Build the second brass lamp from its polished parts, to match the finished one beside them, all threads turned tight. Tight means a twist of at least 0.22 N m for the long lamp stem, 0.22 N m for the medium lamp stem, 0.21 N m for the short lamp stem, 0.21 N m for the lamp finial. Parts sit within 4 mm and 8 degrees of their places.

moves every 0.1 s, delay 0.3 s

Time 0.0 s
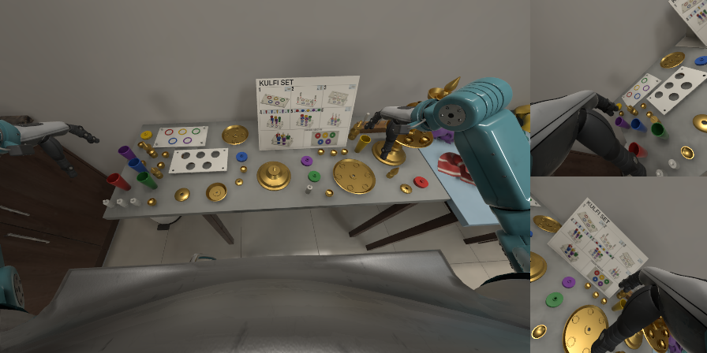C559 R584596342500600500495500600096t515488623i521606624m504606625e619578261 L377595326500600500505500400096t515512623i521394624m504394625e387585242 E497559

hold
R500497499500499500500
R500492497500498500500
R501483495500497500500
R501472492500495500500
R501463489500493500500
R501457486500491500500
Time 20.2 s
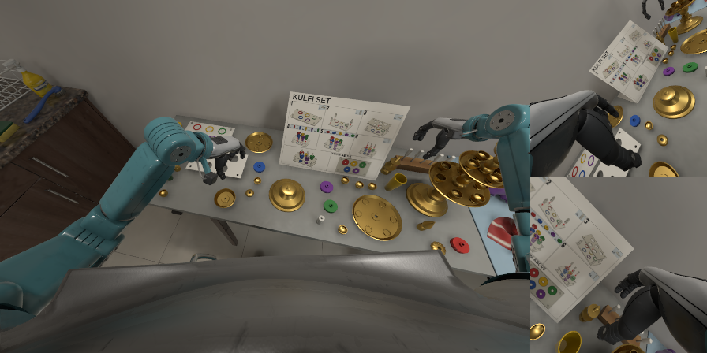C559 R635616351499600500516501599066t515506625i524587626m507587625e619579258 L473605327501600503444503417050t515498625i515409626m506457574e409593266 E497559

R496519509 L454472498499490501500
R497508505 L454471498499491501500
R498503502500501500500 L455471498499491500500
R499500501 L454472498499490500500
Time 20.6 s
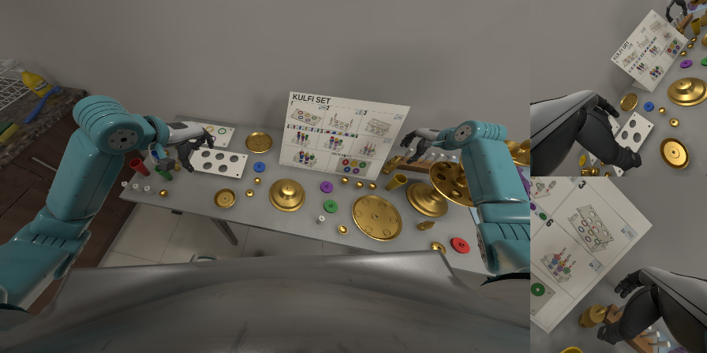C559 R636630357500600500520500598066t515506625i524587626m507587625e614583264 L453592326500600502457502410050t515498625i515409626m506457574e397586264 E497559

L454472498499490500500
L454471498499491500500e473472489
L455471498499491501500e473470488
L457473498499491501500e476469486
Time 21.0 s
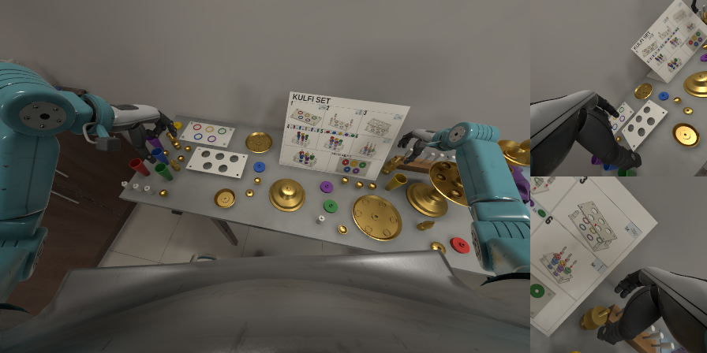C559 R635631358500600500521500598066t515506625i524587626m507587625e613583264 L430578325501600501471501404050t515498625i515409626m506457574e387578260 E497559

L462477499499492500500e479470484
L472483499500494500500e486479488
L483489499500496500500
L492495500
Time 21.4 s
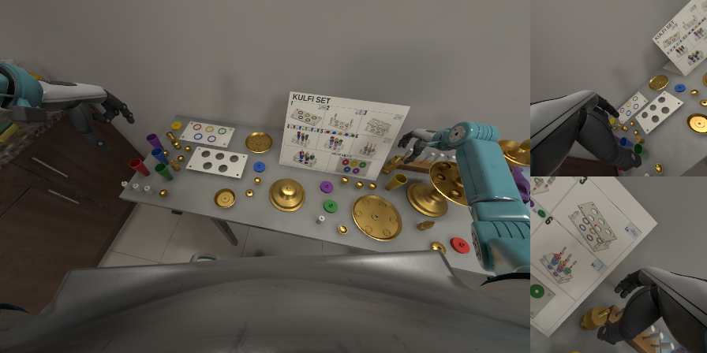C559 R635631358500600500521500598066t515506625i524587626m507587625e613583265 L415569324500600500482500402050t515498625i515409626m506457574e376565254 E497559

hold
hold
hold
hold
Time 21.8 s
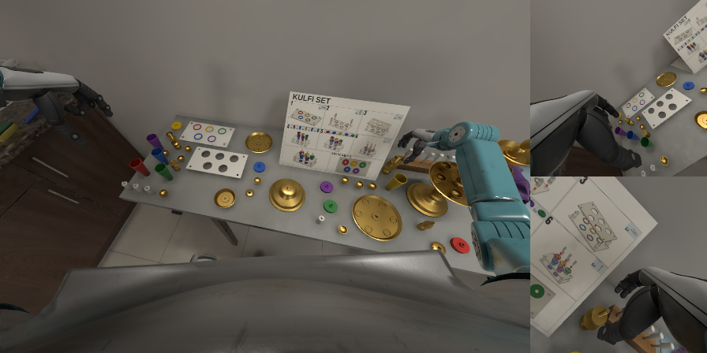C559 R635631358500600500521500598066t515506625i524587626m507587625e613583264 L410565324500600500486500401050t515498625i515409626m506457574e375562252 E497559

R501507500
R501515500
R500525500
R500533500
R500535500500499499500
R500533500
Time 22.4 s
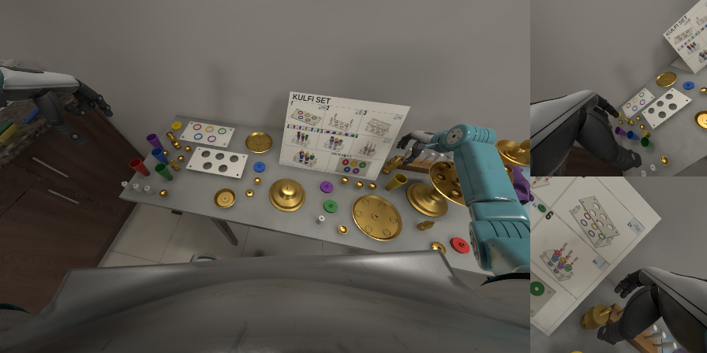C559 R636637358500600500521500598066t515506625i524587626m507587625e612584265 L410566324500600500485500401050t515498625i515409626m506457574e375562252 E497559

R500524500
R499516500
R500508500
hold
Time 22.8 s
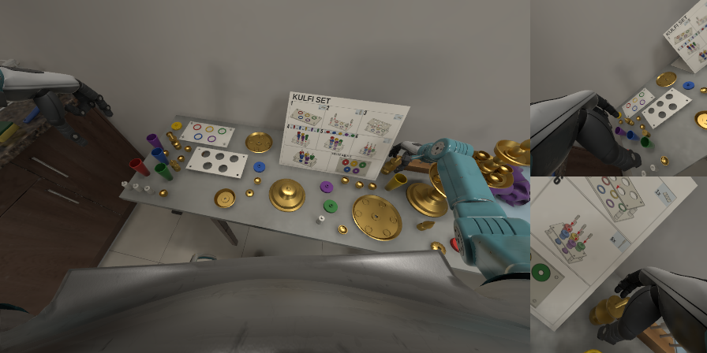C559 R636649358500600500520500598066t515506625i524587626m507587625e608586268 L410566324500600500485500401050t515498625i515409626m506457574e375562252 E497559

hold
hold
Rt500503500i500496500m500495500
hold
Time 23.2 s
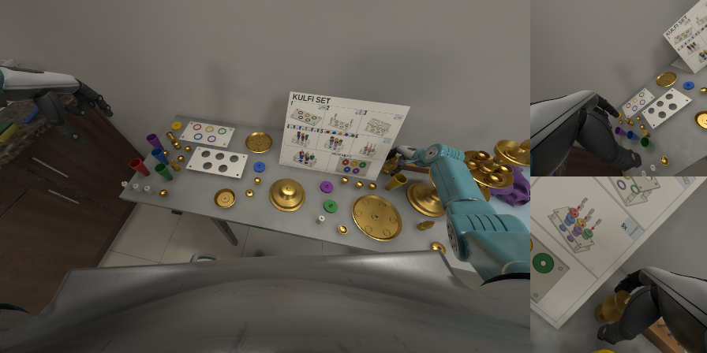C559 R636652358500600500520500598066t515506625i524587626m507587625e607586269 L410566324500600500485500401050t515498625i515409626m506457574e375562252 E497559

Ri500496500m500495500
Rt500503500i500496500m500495500
Ri500495500m500495500
Rt500503500i500495500m500495500
Rt500503500i500495500m500495500
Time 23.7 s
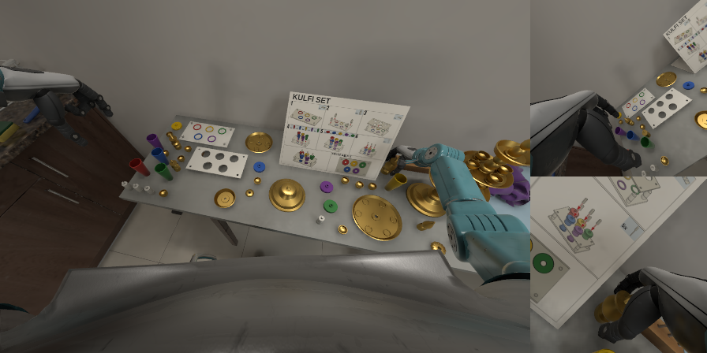C559 R636652358500600500520500598056t515510625i524581626m506580625e607586269 L410566324500600500485500401050t515498625i515409626m506457574e375562252 E497559

Rt500504500i500495500m500495500
Rt500504500i500494500m500495500
Rt500504500i500494500m500500499
Rt500505500i500500499m500501500
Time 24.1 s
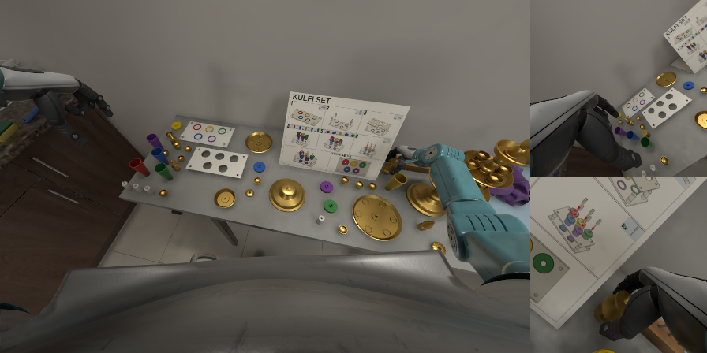C559 R636652358500600500520500598048t515513625i524576626m506576626e607586269 L410566324500600500485500401050t515498625i515409626m506457574e375562252 E497559

Rt500505500m500501500
Rt500506500i500501500
Rt500501499
Rt500509498i499494499m500494498
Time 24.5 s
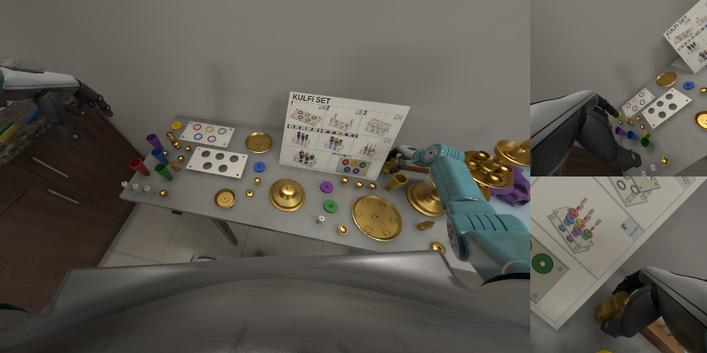C559 R636652358500600500520500598043t515518625i524575625m507576626e607586269 L410566324500600500485500401050t515498625i515409626m506457574e375562252 E497559

Rt501519496i499489498m500489497
Rt502526493i498486497m499486496
hold
Rt502526493i498486497m500487496
hold
R500497500i499486497
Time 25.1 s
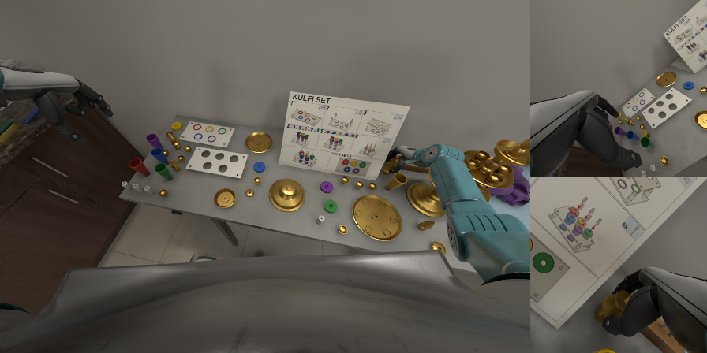C559 R635652358500600500520500598038t516521624i524574625m506574625e607586269 L410566324500600500485500401050t515498625i515409626m506457574e375562252 E497559

R500493500
R500486500
R501477501
R501471498500497500500
R502464493500492500500
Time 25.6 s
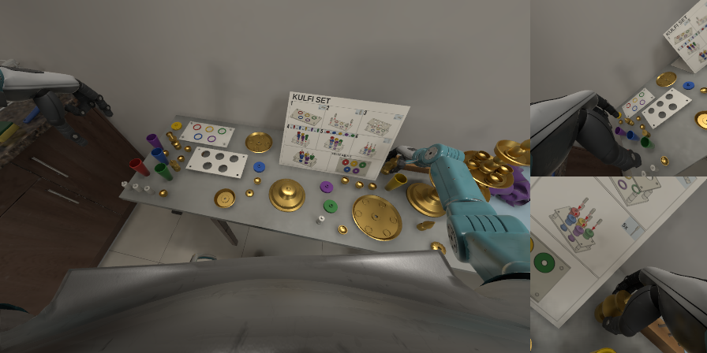C559 R635650357500600500520500598038t515521624i524574625m507574625e607586268 L410565324500600500485500401050t515498625i515409626m506457574e375562252 E497559

R504463486500486500500
R505464480500479501500
R500467477500473501500
R492470475500470500500
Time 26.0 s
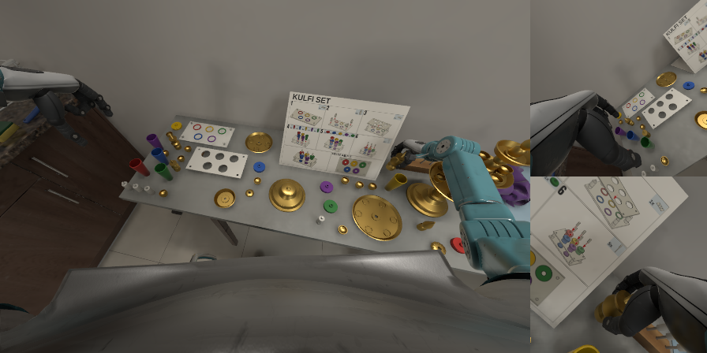C559 R636637354501600500509500600038t515521624i525574625m507574625e614583262 L410566324500600500485500401050t515498625i515409626m506457574e375562252 E497559

R483476475500468500500
R475481476500468501500
R469486478500469501500
R466491480500471501500e500501495
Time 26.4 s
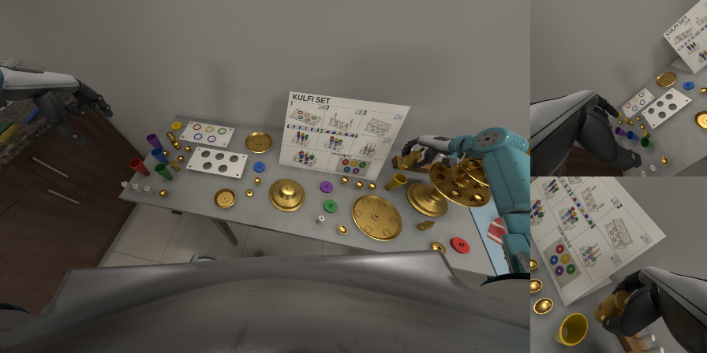C559 R635627345501600500473500596038t515521624i524574625m507574625e621577255 L410566324500600500485500401050t515498625i515409626m506457574e374562252 E497559

R464493482500472501500e498503497
R463494483500473501500e499502499
R463495482499473500500e500501500
R464496482499474500500e499501502
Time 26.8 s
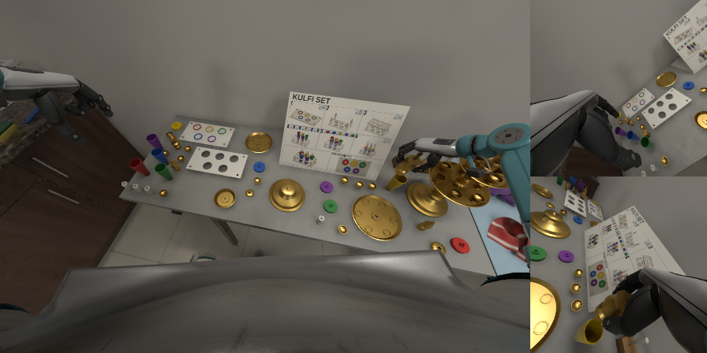C559 R621622337500600501434500575038t515521624i525574625m507574625e622578252 L410566324500600500485500401050t515498625i515409626m506457574e375562252 E497559

R464496483499474501500e499501503
R463495483500474501500e498501505
R463495483500474501500e497502506
R463495483500474501500e496502509
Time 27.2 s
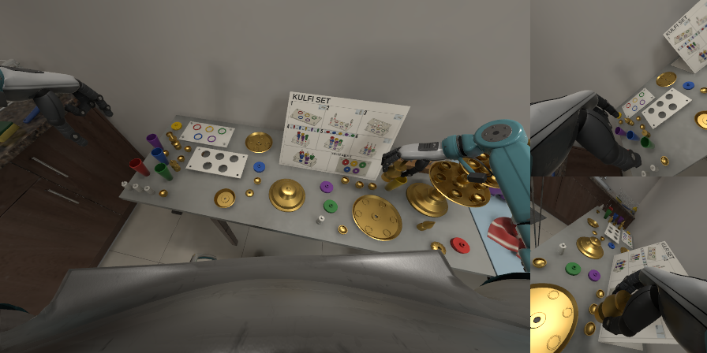C559 R604621328501600500408501539038t515521624i525574625m507574625e622578252 L410565324500600500485500401050t515498625i515409626m506457574e375562252 E497559

R463496483499474501500
R463495484499474500500
R464495484500474500500
R464496485500474501500
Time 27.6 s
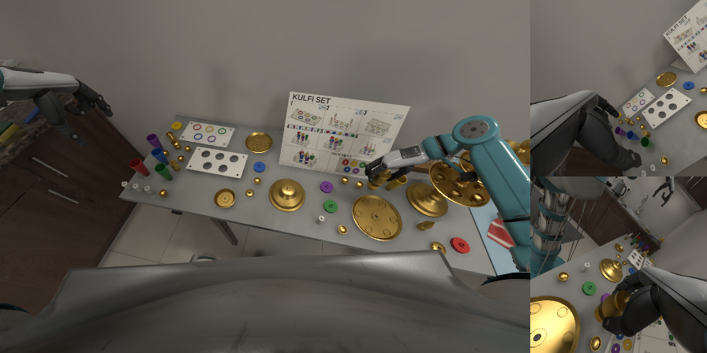C559 R590620322500600500400500506038t515521624i525574625m507574625e620579255 L410566324500600500485500401050t515498625i515409626m506457574e375562252 E497559

R462497487500474501500e488505519
R461499491500474500500e489500524
R461501494500474500500e488496529
R461503498499475501500e484495533
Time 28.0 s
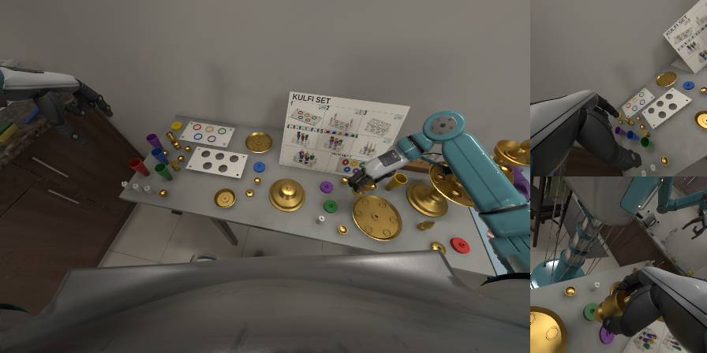C559 R574619315500600500405500467038t515521624i524574625m507574625e616581262 L410566324500600500485500401050t515498625i515409626m506457574e375562252 E497559

R461504503499476501500e479496536
R462506507500477500500e475495537
R463508511500479500500e471494536
R465510514500481500500e467494534
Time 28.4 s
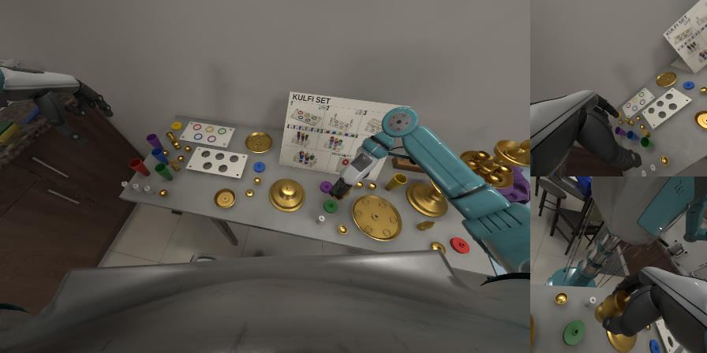C559 R558621313500600500425500434038t515521624i525574625m507574625e609580276 L410566324500600500485500401050t515498625i515409626m506457574e375562252 E497559

R467510517500482501500e464492532
R468511519500482501500e460493529
R468511519501483500500e457492527
R468511518501483500500e456489525
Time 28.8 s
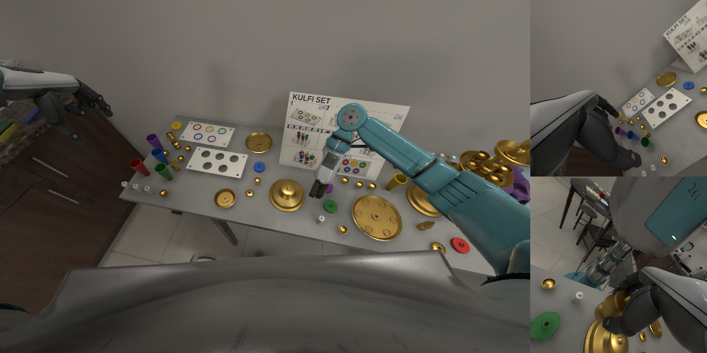C559 R542625318500600499449500414038t515521624i525574625m507574625e594577291 L410566324500600500485500401050t515498625i515409626m506457574e375562252 E497559

R474508516501486500500e460489519
R481505511501490500500e469493512
R490502506501494500500e482496506
R496499502e494499502
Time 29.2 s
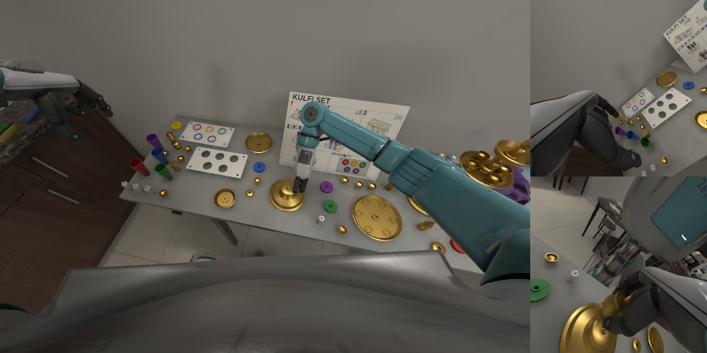C559 R529631326500600499473499404038t515521624i524574625m507574625e576573301 L410566324500600500485500401050t515498625i515409626m506457574e375562252 E497559

Re500499501
R500498499500500500500
R500498500
Rt504526493m499488497
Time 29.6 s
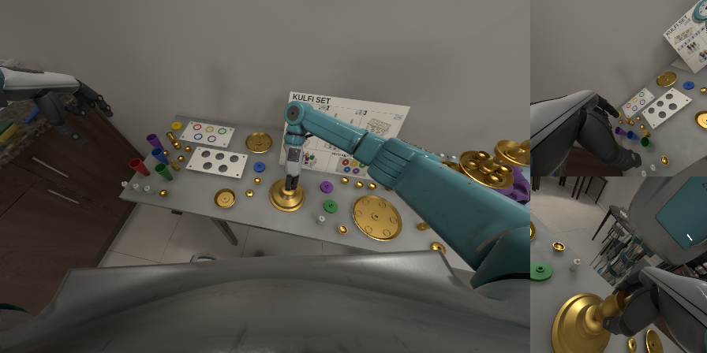C559 R525632329500600500480500402038t515521624i524574625m507574625e571573302 L410566324500600500485500401050t515498625i515409626m506457574e375562252 E497559

hold
hold
R499501501
R499504501
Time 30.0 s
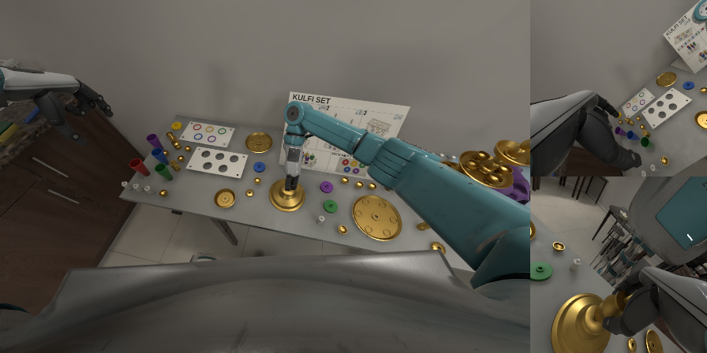C559 R525633329500600500480500402038t516521624i524574625m506574625e571572302 L410566324500600500485500401050t515498625i515409626m506457574e375562252 E497559

R499505501
R500505500
R500505500
R500504500t501526493i498486497
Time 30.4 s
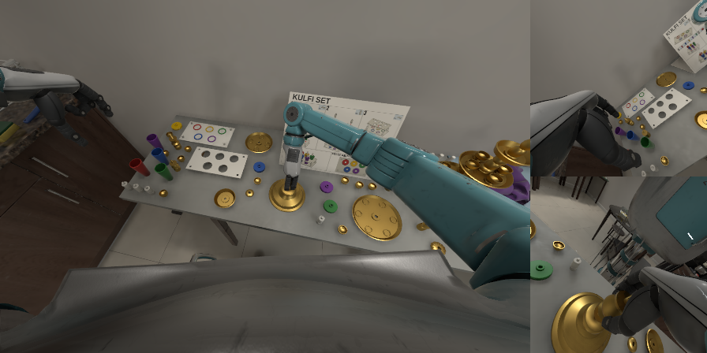C559 R524634329500600500480500402038t517521624i524574625m506573625e569573302 L410566324500600500485500401050t515498625i515409626m506457574e375562252 E497559

R500502500
hold
hold
R500499500500506500500
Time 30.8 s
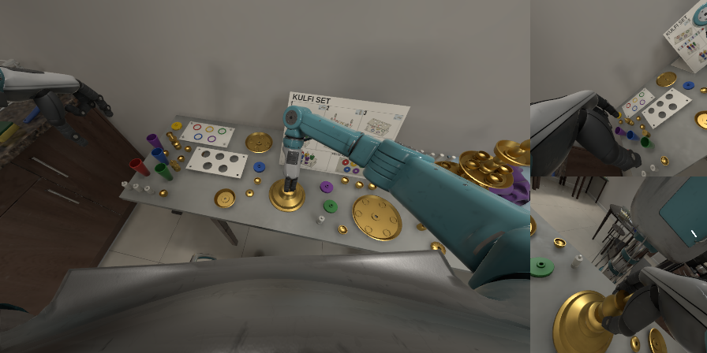C559 R524637329500600500480500402037t516521624i524574625m506573625e568573302 L410566324500600500485500401050t515498625i515409626m506457574e375562252 E497559

R500499500500512500500
R500499500500521500500
R501499500500531500500
R501499500500540500500
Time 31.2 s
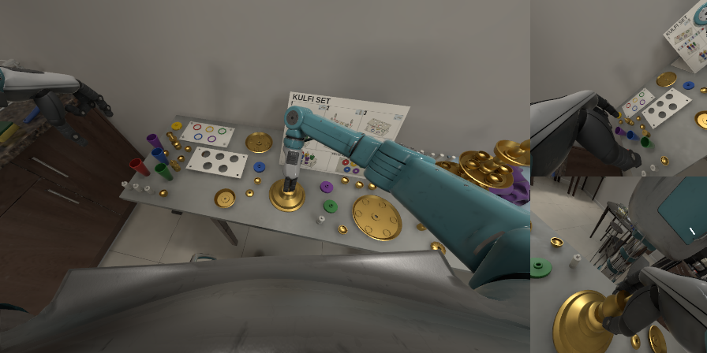C559 R524637329500600500468500405037t515521624i524573625m506573625e570574301 L410566324500600500485500401050t515498625i515409626m506457574e375562252 E497559

R501499500500547500500
R501499500500550501500e542513473
R501499500500551501500
R501499500500551500500
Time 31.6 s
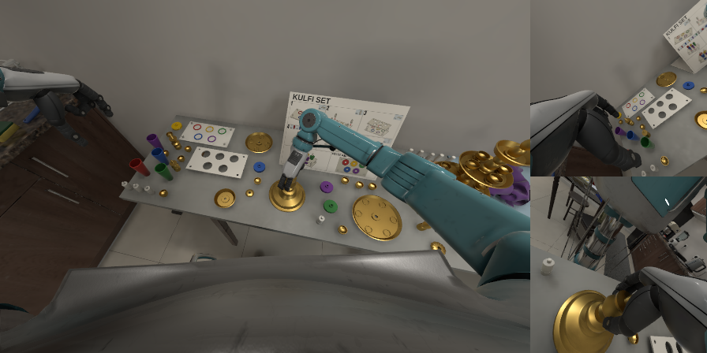C559 R525637329501600500425500434037t515521624i524573625m506574625e584580294 L410566324500600500485500401050t515498625i515409626m506457574e375562252 E497559

R501499500500551500500
R501499500501551500500
R501499500501551500500
R501499499501551501500
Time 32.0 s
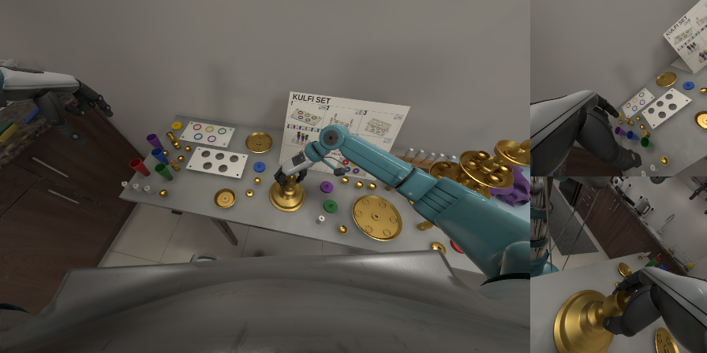C559 R525637329501600500401501514037t515521624i524574625m506574625e599584281 L410566324500600500485500401050t515498625i515409626m506457574e375562252 E497559

R500499499501551501500e487527468
R500499500501551500500
R500499500500552499500
R500499500500552499500
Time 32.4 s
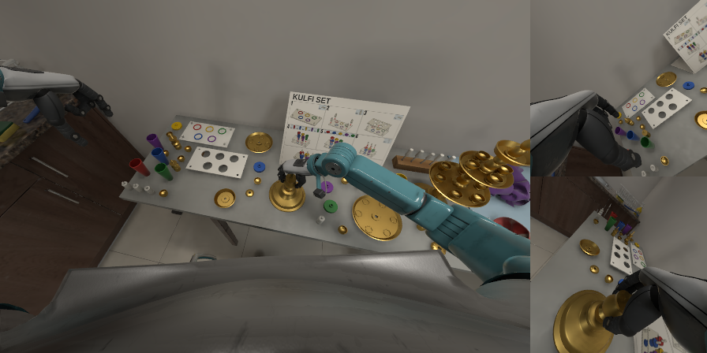C559 R525637329500600500437500578037t515522624i524574625m506574625e600592268 L410566324500600500485500401050t515498625i515409626m506457574e375562252 E497559

R501499500501552499500
R501499500501552499500
R500498500500551499500e444511497
R500498500500545499500
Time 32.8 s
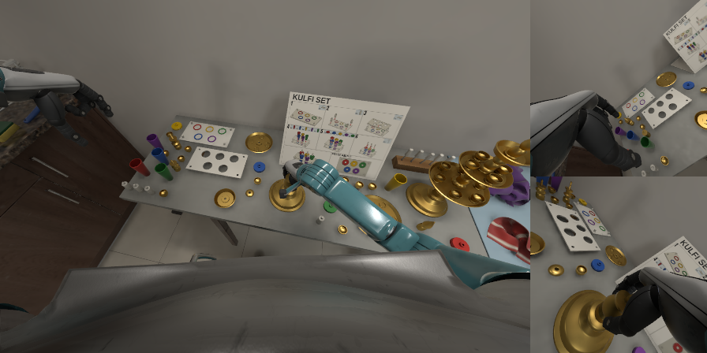C559 R525637329499600500499500600037t515521624i524574625m506574625e581604259 L410566324500600500485500401050t515498625i515409626m506457574e375562252 E497559

R500498500500537499500
R500498500500522499500
hold
R501498500501501500500
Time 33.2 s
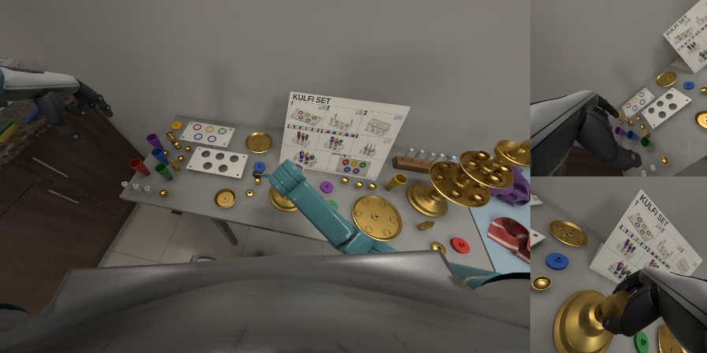C559 R525637329500600500564500577037t516521624i524574625m506573625e560607258 L410566324500600500485500401050t515498625i515409626m506457574e375562252 E497559

hold
hold
R501500500t501520495i498489497m500491497
Rt500507499i499496499m500497499
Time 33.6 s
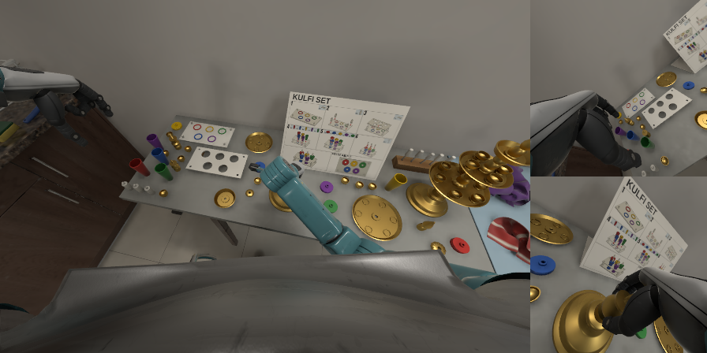C559 R525637329500600500567500574037t516521625i524573625m506573625e558607258 L410566324500600500485500401050t515498625i515409626m506457574e375562252 E497559

Rt500499500i500501500m500501500
Rt500499500i500502500
Rt500499500i500502500m500502500
Rt500499500i500502500m500503500
Rt500495500i500505500m500506500
Rt499490499i500509500m500509500
Rt499492499i500506500m500506500
Rt499496500
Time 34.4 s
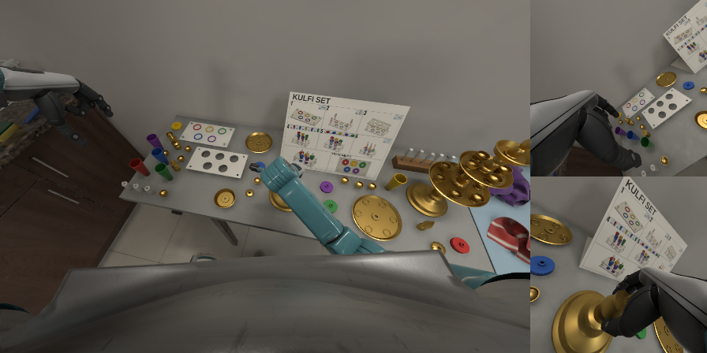C559 R525637329500600501567499575046t516516625i524577625m506578625e558607259 L410566324500600500485500401050t515498625i515409626m506457574e375562252 E497559

hold
Rt500501500
R500500500499499500500
R500500500499495500500
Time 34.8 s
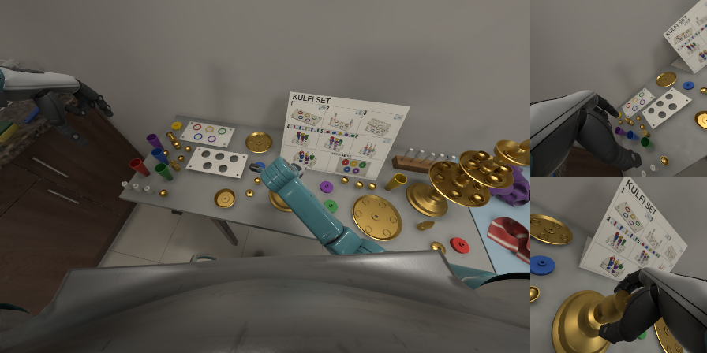C559 R525637329500600500566500575059t515509624i524583625m506583625e558607258 L410566324500600500485500401050t515498625i515409626m506457574e375562252 E497559

R500499501500488500500
R499500500500476500500
R500500500500464500500e541499500
R500500501500453500500
R500499501500446501500
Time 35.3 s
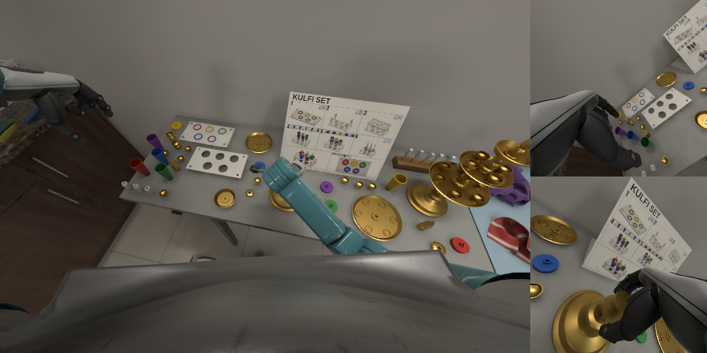C559 R525637329500600500556500583058t515510624i524583625m506583625e563607258 L410566324500600500485500401050t515498625i515409626m506457574e375562252 E497559

R500499500499443501500
R500499500499443501500e556471521
R500499500500443501500 L500500500
R501500501500443501500
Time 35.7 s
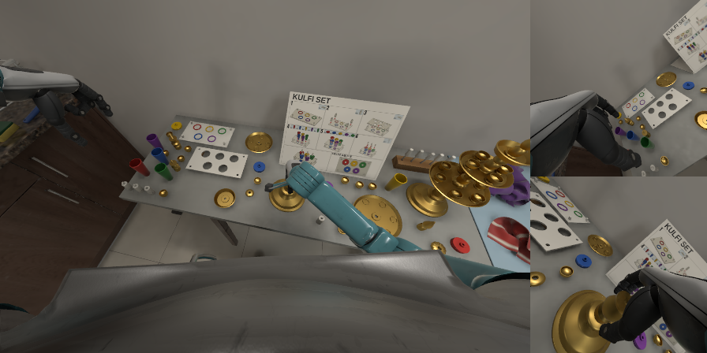C559 R524637329501600500477501597058t515510624i524583625m506583625e586602261 L410565324500600500485500401050t515498625i515409626m506457574e375562253 E497559

R501500501499444501500
R501499502499445501500
R500499502499445501500e489482533
R499499501499444501500
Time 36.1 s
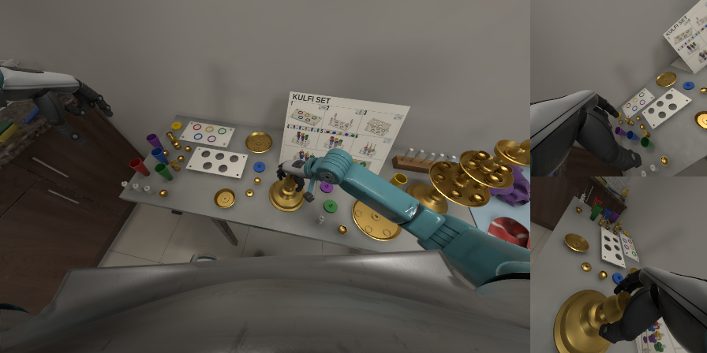C559 R524637329502600500417501556058t515510624i524583625m506583625e602588274 L410565324500600500485500401050t515498625i515409626m506457574e375562253 E497559

R499499500499442501500
R499498501499442500500
R499499501499442500500
R499499500500443500500
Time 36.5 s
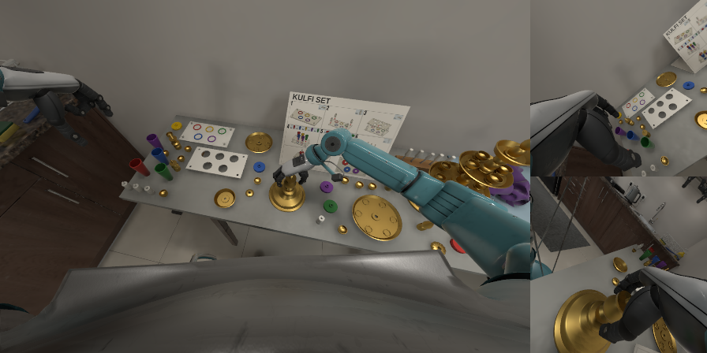C559 R525637329501600501403501478058t515510624i524583625m506583625e593581288 L410565324500600500485500401050t515498625i515409626m506457574e375562253 E497559

R499499500500450500500
R500498500500459499500
R500499500500475498500
hold
